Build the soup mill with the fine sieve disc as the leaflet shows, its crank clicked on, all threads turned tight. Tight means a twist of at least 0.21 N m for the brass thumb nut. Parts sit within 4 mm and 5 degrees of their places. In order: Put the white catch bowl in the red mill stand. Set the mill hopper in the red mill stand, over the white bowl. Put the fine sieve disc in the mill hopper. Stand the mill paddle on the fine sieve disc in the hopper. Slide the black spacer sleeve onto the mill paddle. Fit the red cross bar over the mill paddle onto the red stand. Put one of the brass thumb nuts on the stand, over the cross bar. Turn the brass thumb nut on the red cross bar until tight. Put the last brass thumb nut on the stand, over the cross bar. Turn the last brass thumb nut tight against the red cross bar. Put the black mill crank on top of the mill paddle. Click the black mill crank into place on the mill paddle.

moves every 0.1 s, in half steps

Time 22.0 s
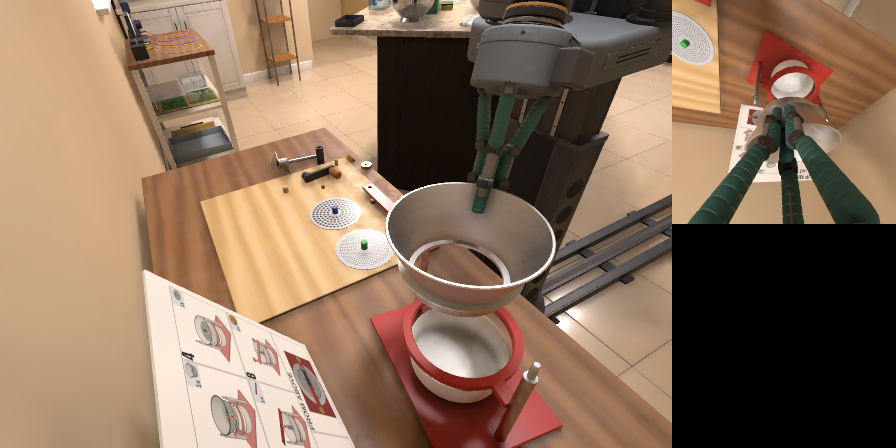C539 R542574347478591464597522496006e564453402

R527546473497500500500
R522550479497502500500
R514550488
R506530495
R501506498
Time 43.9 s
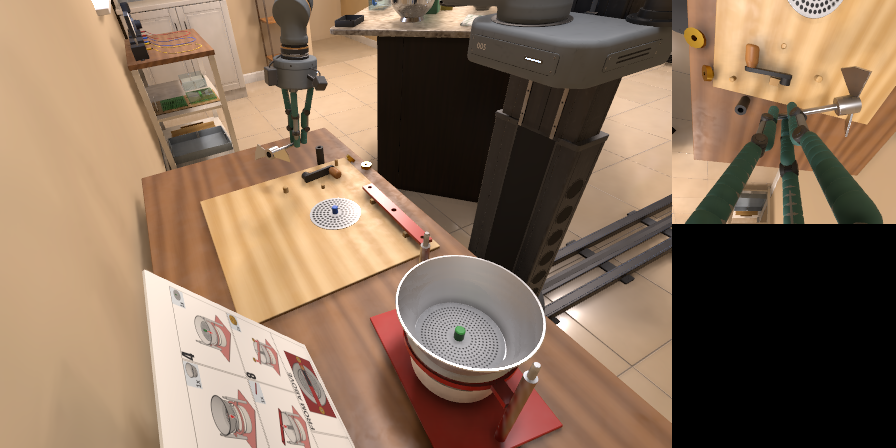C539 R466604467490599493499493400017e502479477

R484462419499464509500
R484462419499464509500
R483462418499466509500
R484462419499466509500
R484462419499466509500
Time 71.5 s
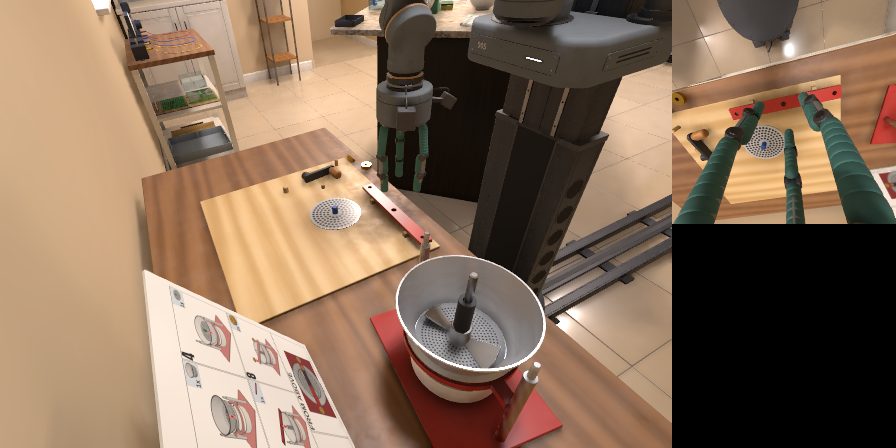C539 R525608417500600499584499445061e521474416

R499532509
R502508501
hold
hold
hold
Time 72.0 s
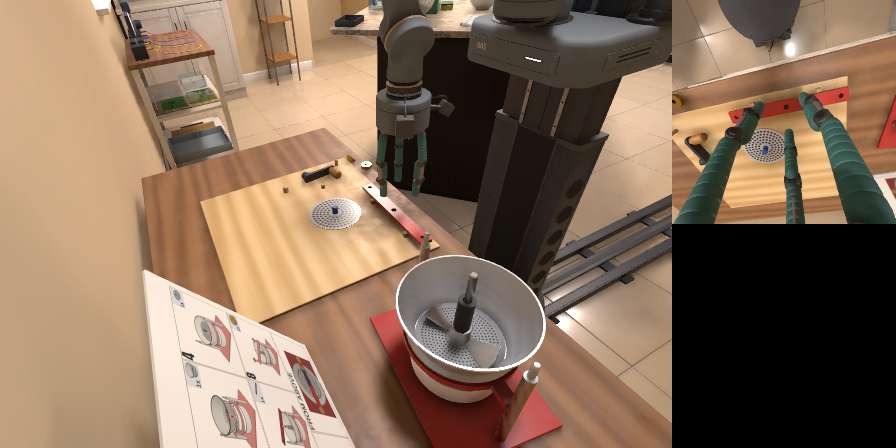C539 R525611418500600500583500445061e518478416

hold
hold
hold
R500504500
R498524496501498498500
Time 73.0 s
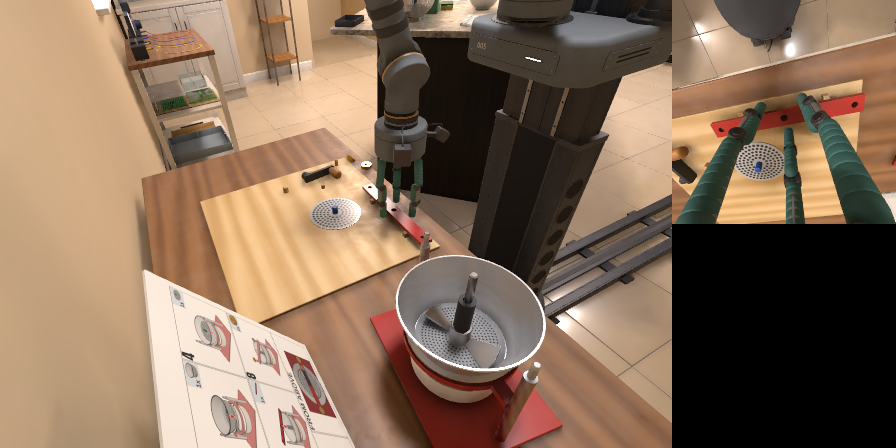C539 R524625417501600500584500446053e514492414

R500514500500500500460
R500504500500500500460
R502500501500500500460
R502500501500500500490
R500500500500500500490
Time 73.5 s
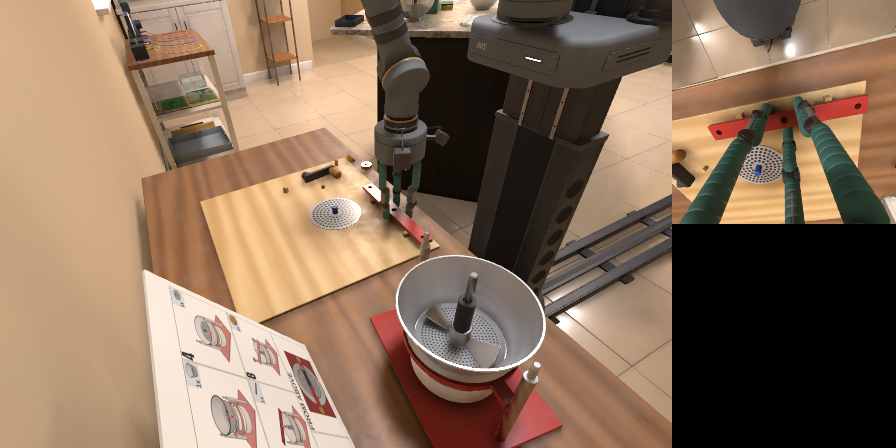C539 R524626417500600500584500446041e513494414

R500500500500500500490
hold
hold
hold
R500468497
R500436493e539430501
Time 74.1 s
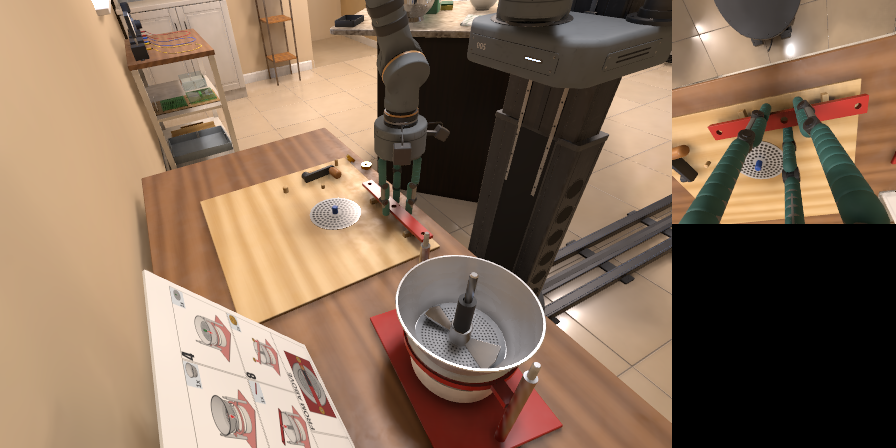C539 R524621416500600500584500446041e514491414

R504418474500502500500e568414488
R509416450500504500500e588414470
R511420431e591424463
R510430421498502499500e590442461
R510434415498504499500e586452463
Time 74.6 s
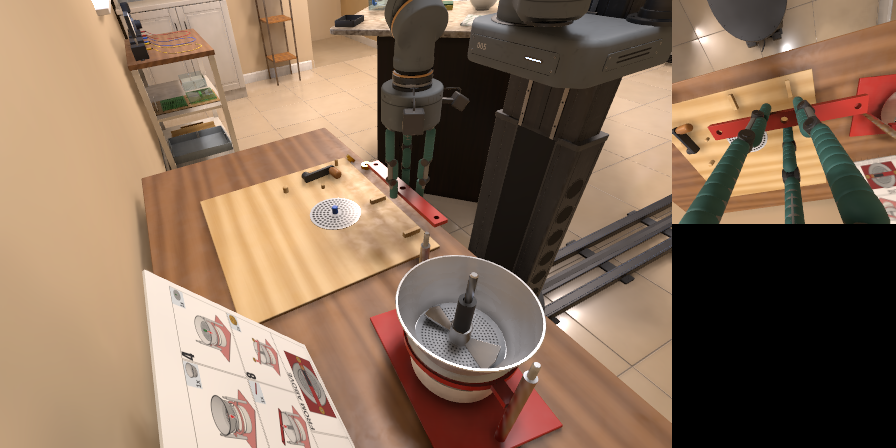C539 R526600401501600500582500443041e536470407

R509436413
R513442411500502500500
R513446408498504499500
R512452405
R513456403497502500500
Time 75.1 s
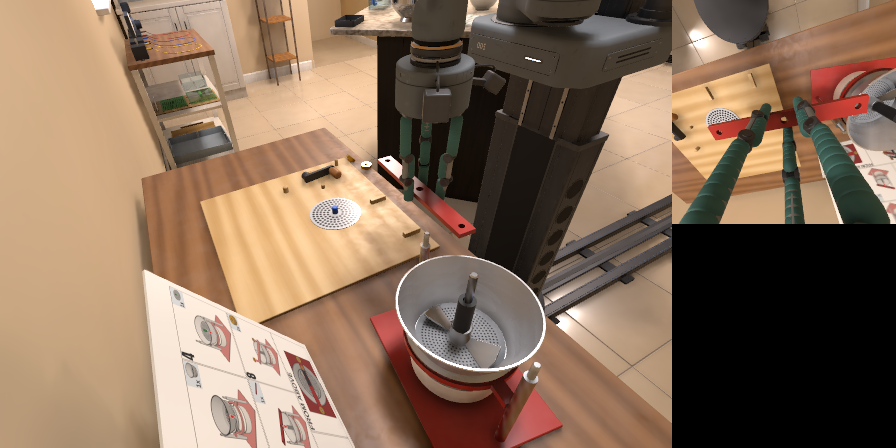C539 R529584375501600501581500441041e554462397

R513460403497504500500
R513462401498504499500
R513464401
R512466402498502499500
R513466401497504500500
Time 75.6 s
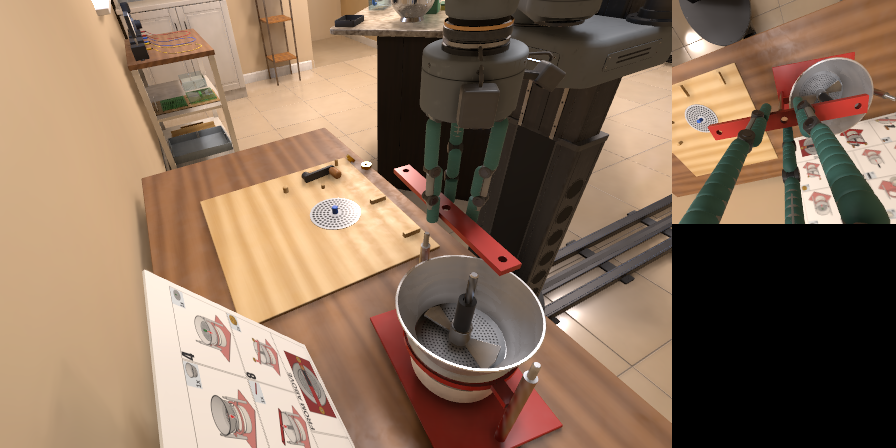C539 R533574348501600501578500438041e560465387

R515466402497504500500
R512474405
R509486413497502500500
R506512440
R504530471497502500500
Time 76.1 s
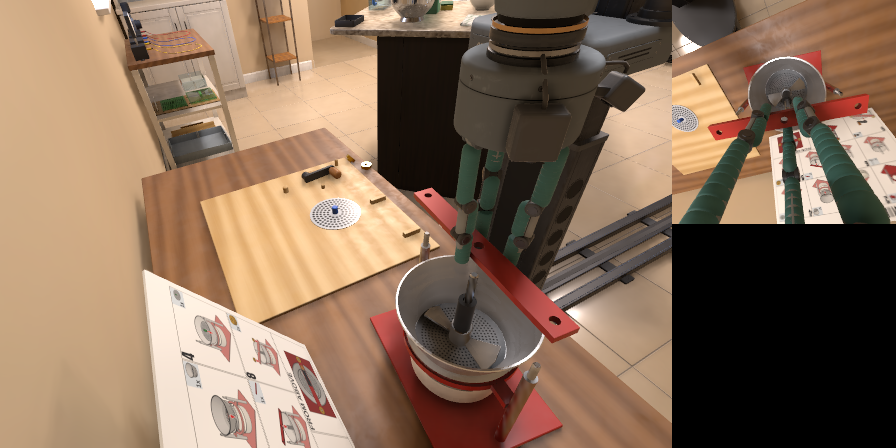C539 R536572327500600501577500436041e561475375

R500524490
hold
hold
hold
hold
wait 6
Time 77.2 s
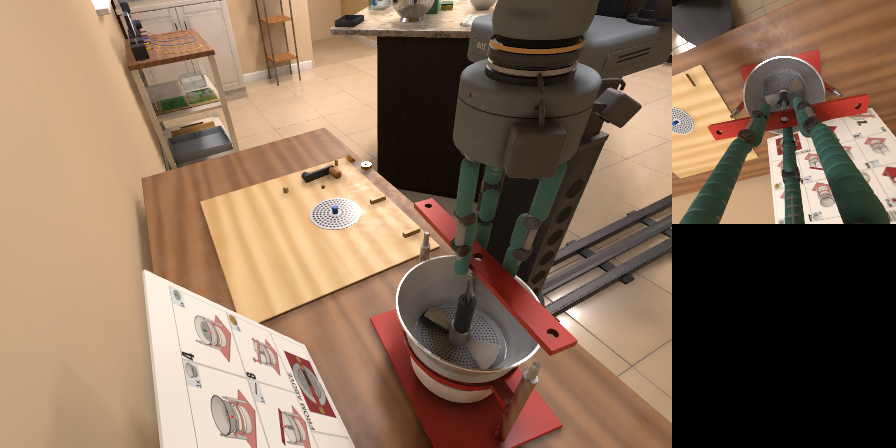C539 R535574326500600500577500436041e561476374

R500514500502502501500
R498528499
R498530499
R500524500
R502520501500500500500
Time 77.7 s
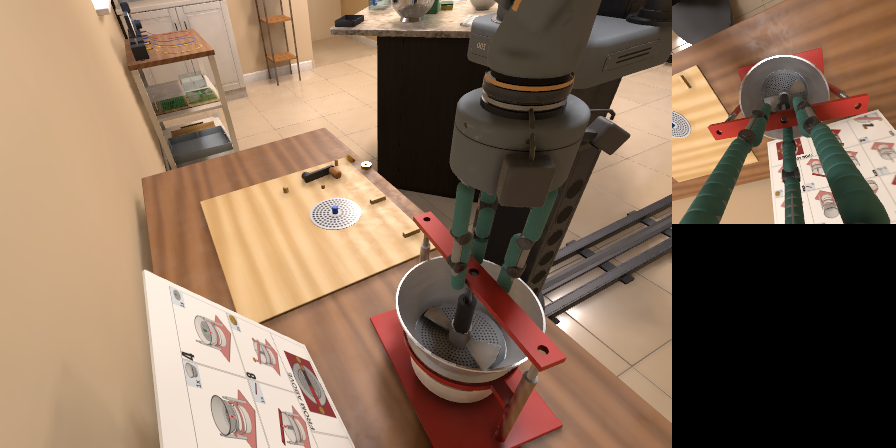C539 R535581326500600501576501435041e560479372

R502518501
R502516501
R502516501
R500518500
R500520500
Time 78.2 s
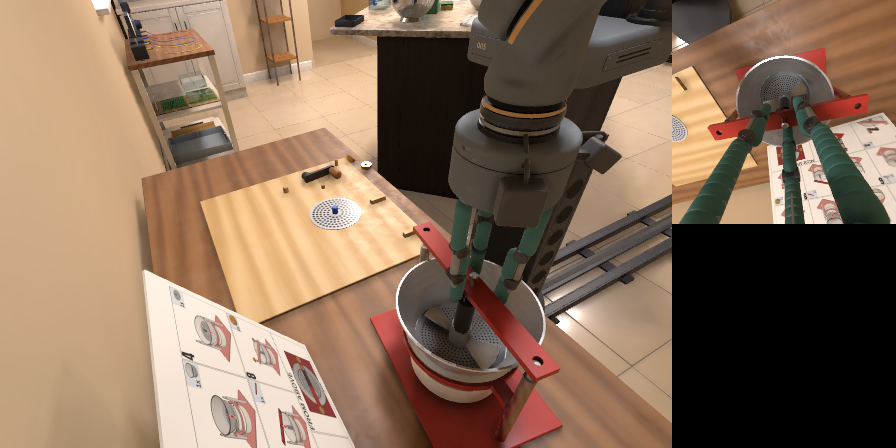C539 R536586326500600501576501435041e560482371

R500526500
R500528500
R500518500
R500504500
hold
hold
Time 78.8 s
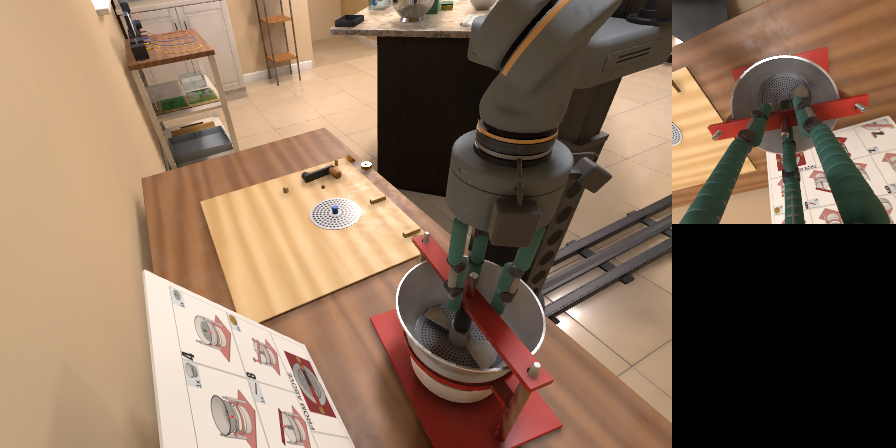C539 R536591326500600501576501435041e559485370

R500500500500500500513
hold
hold
hold
R500496500
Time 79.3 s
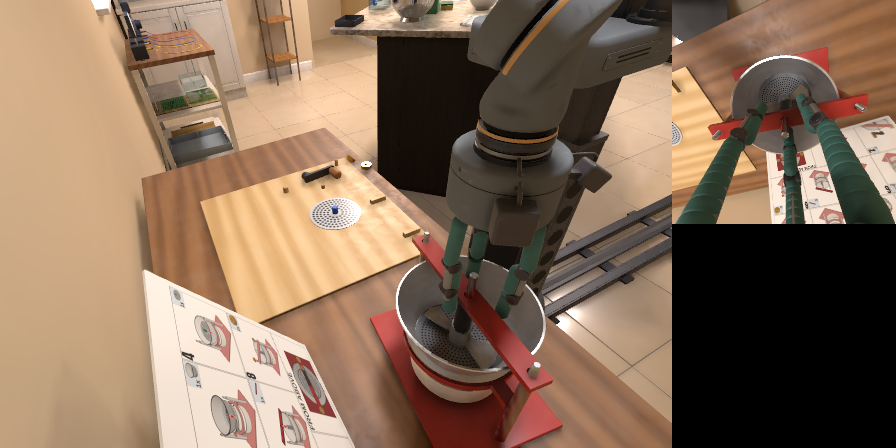C539 R536591326500600501576501435054e559485370

R500470500
R499440502502500501491
R500426507500500503500
R498430516498498503500
R493458547498498506500e522448541
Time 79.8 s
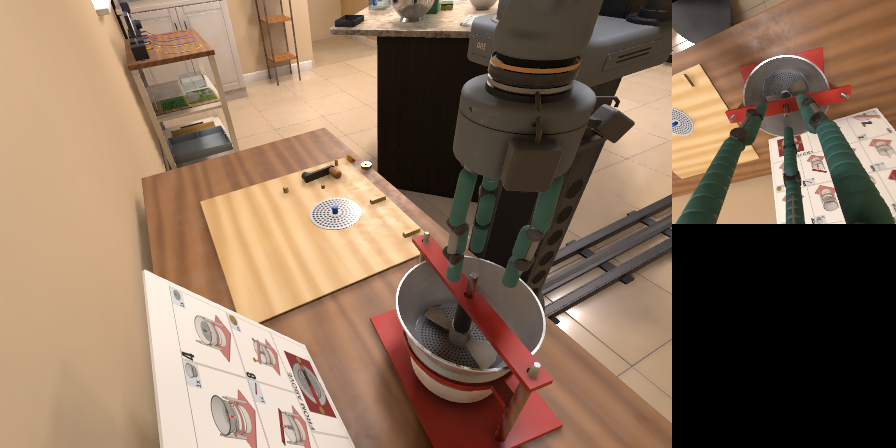C539 R535576328498600500576502436054e562475375

R487488579496498509500
R482510596495498511500
R478520602496498512500
R472524603499498512500
R472524600497498510500
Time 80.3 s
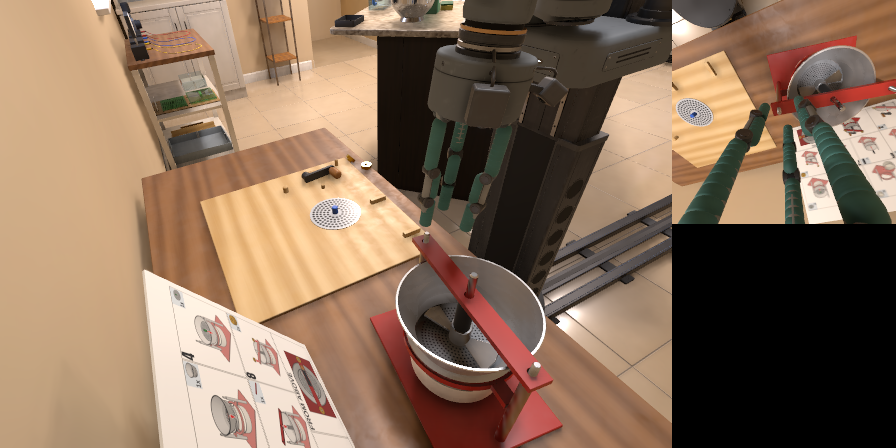C539 R530578353488599494578506437045e565462390

R469524601497496510500
R468524603499498509500
R464522600500498507500
R463522599500498507500
R463524599499498509500
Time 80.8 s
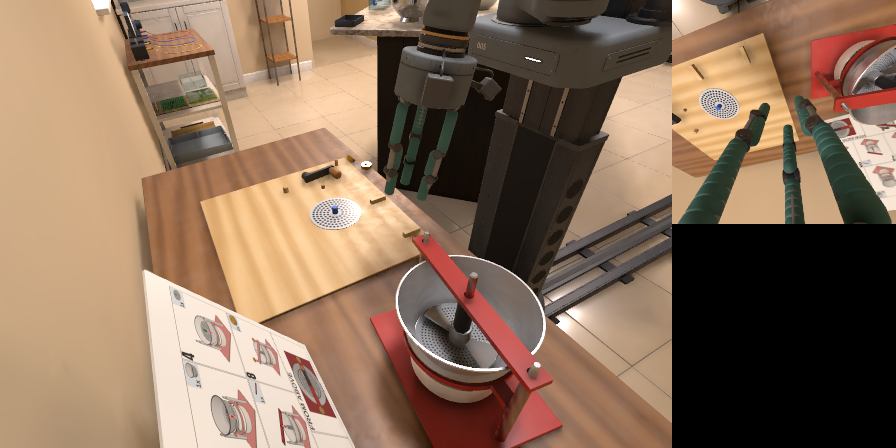C539 R521584381480598490579510439045e557459402

R463522599499498509500
R464520597499498509500
R460520599497498510500
R460522599497498510500
R460522599497498510500
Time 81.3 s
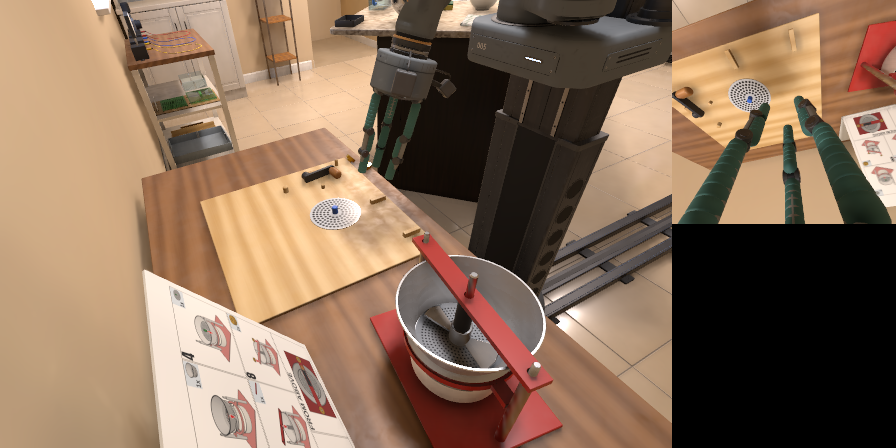C539 R511591408472595485579514441045e547464420

R460522599497498510500
R462522601497500510500
R464522600499500509500
R467522600499498509500
R470522602499498509500
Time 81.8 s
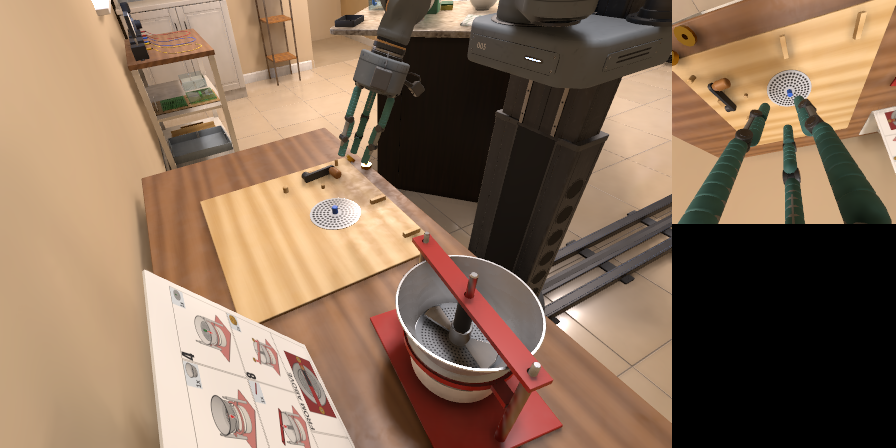C539 R501597435464592481579519442045e536471446

R475522603497498510500
R485522603497498510500e495534605
R495522602497498510500
R506522604497498510500
R514522604496498512500
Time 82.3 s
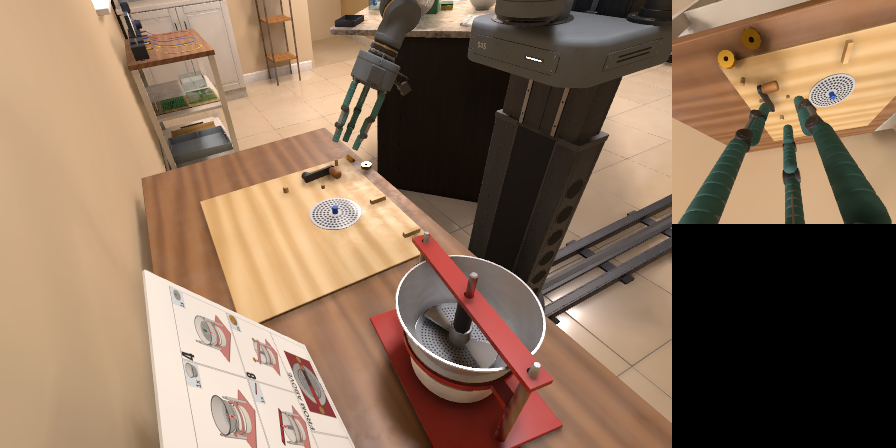C539 R498604463456587478579525444045e534480476

R526520600496498512500
R539520595496498512500
R547522586497498510500
R542528572496498509500
R515536543497500508500
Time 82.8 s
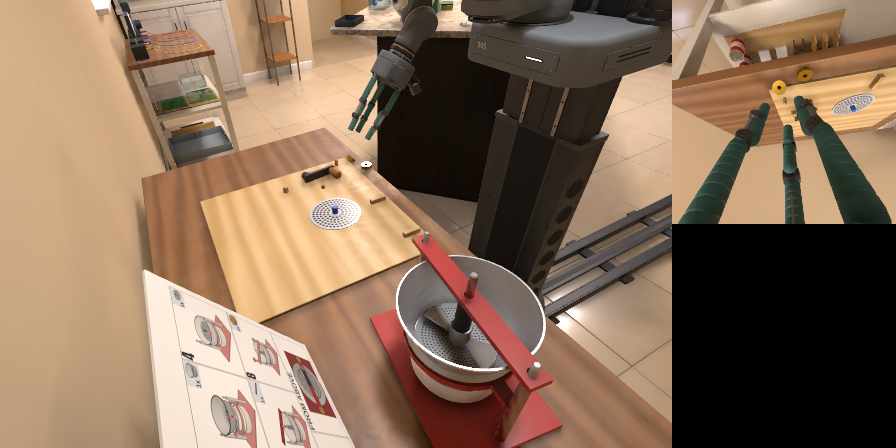C539 R508610488447580473577532444045e548491506

R492538514499500504500
R490524497
hold
hold
hold
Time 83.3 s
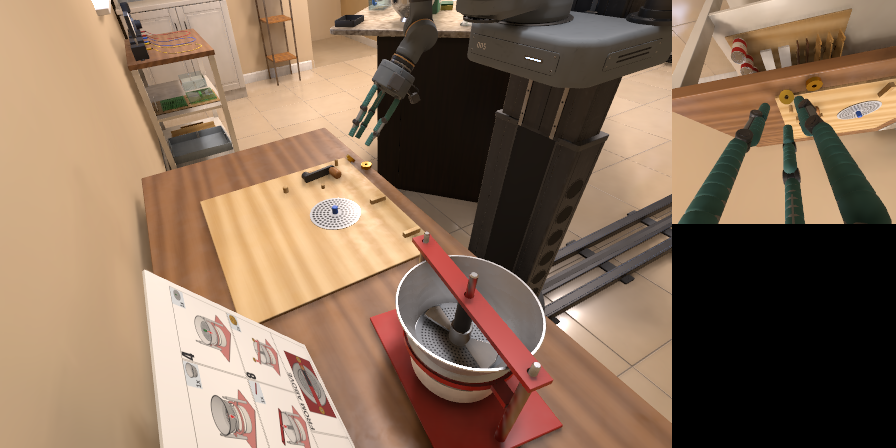C539 R507615490445579472576533444045e548498509

hold
hold
hold
hold
R498510496494504508495
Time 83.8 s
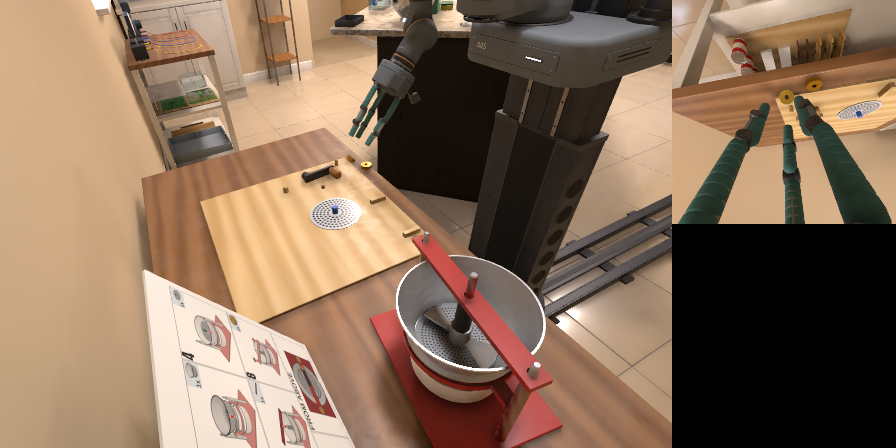C539 R507615489445579472576533444045e548498509

R494520491489508515500
R493528490489510519500
R489532487488512521500
R482536484491508513500
R473534486496504505460
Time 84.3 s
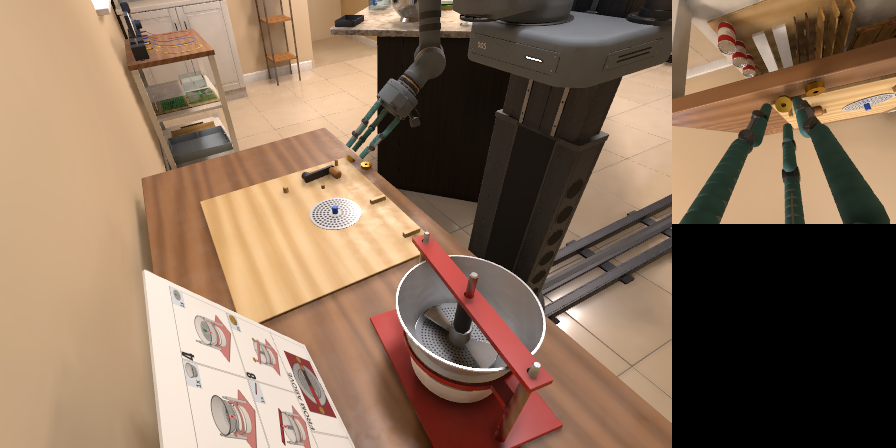C539 R503624486432566469566537434039e554515515

R475528487
R483518490500500500500
R489510495
hold
hold
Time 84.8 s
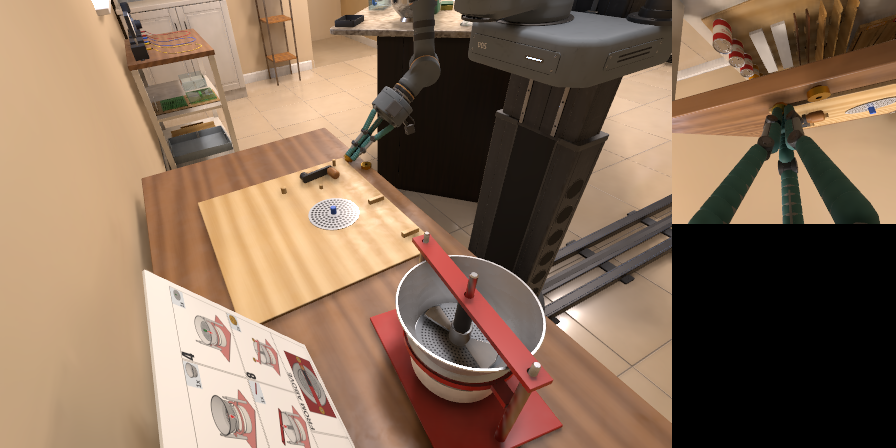C539 R500627484431566469565537434002e550520514

hold
hold
R506492505500500500539
R519482509
R528474513
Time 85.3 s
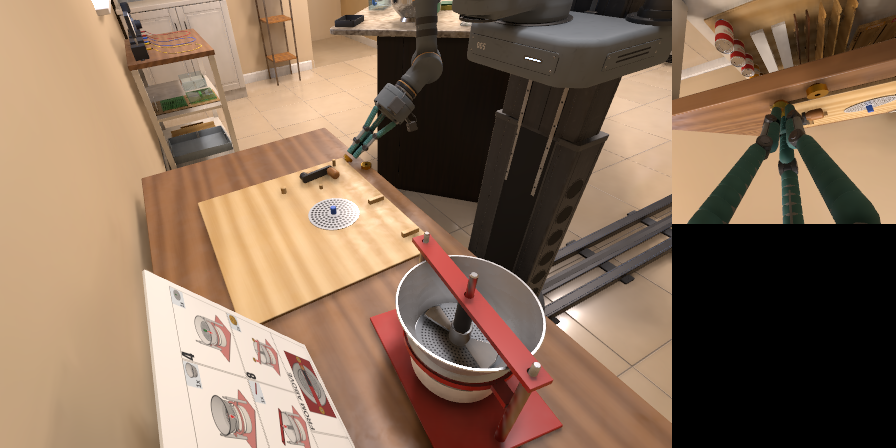C539 R503625485431566469565537434012e552518515

R528474513
R517484507
hold
R500500500
hold
